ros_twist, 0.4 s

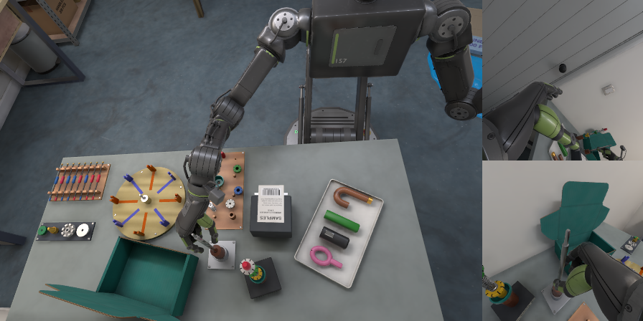R 689 -388 169, 41 30 -86, 63 -78 3, 14, tips 15 27 125, 16 67 126, 6 44 74, -10 40 66, -21 39 59. L 380 365 286, 48 -87 8, -88 -47 12, 96, tips 15 12 123, 21 -106 124, 4 -106 125, -13 -107 122, -28 -104 102. Base. Camera 798 -166 878, -43 -20 -88, -12 98 -17

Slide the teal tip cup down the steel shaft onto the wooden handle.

right_twist: {linear: {x: -0.056, y: -0.042, z: 0.027}, angular: {x: 0.00, y: 0.00, z: 0.00}}
right_gripper: {position: 0.037}
right_thumb: {thumb_x: 0.000, thumb_y: -0.041, thumb_z: 0.000}
right_index: {index_x: -0.003, index_y: 0.042, index_z: 0.000}
right_middle: {middle_x: 0.000, middle_y: 0.000, middle_z: 0.000}
right_ring: {ring_x: 0.000, ring_y: 0.000, ring_z: 0.000}
right_little: {little_x: 0.000, little_y: 0.000, little_z: 0.000}
left_twist: {linear: {x: 0.000, y: 0.000, z: 0.000}, angular: {x: 0.00, y: 0.00, z: 0.00}}
left_gripper: {position: 0.096}
left_thumb: {thumb_x: 0.000, thumb_y: 0.000, thumb_z: 0.000}
left_index: {index_x: 0.000, index_y: 0.000, index_z: 0.000}
left_middle: {middle_x: 0.000, middle_y: 0.000, middle_z: 0.000}
left_ring: {ring_x: 0.000, ring_y: 0.000, ring_z: 0.000}
left_little: {little_x: 0.000, little_y: 0.000, little_z: 0.000}
cmd_vel: {linear: {x: 0.000, y: 0.000}, angular: {z: 0.000}}
